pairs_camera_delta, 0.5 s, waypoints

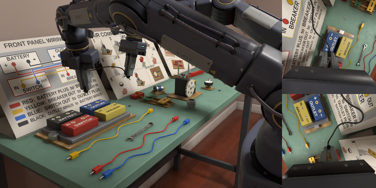R -48 -83 1076, -17 97 17, -64 -24 73, 11. L -179 -27 903, 8 87 49, 94 10 -33, 11. Base. Camera 374, 0 -95 -30

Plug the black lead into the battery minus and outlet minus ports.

R: position x=-1 y=+0 z=+1 rotation rx=+0.5 ry=+0.0 rz=-0.5 grip=-11 | L: position x=-1 y=+0 z=+1 rotation rx=-0.1 ry=+0.3 rz=+0.2 grip=-11 | base forward=+3 left=+90 turn_left=-0.3
